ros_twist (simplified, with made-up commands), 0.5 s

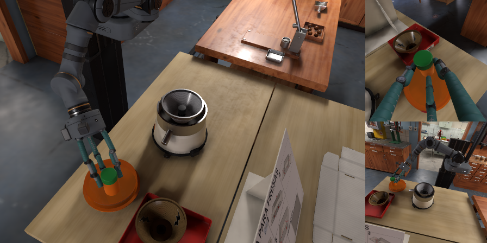R 403 -605 107, 64 -40 -66, -17 -91 38, 53. Camera 738 -919 835, -24 63 -74, 90 42 7

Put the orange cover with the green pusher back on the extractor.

twist: {linear: {x: 0.037, y: 0.112, z: 0.192}, angular: {x: 0.03, y: 0.10, z: 0.43}}
gripper: {position: 0.045}
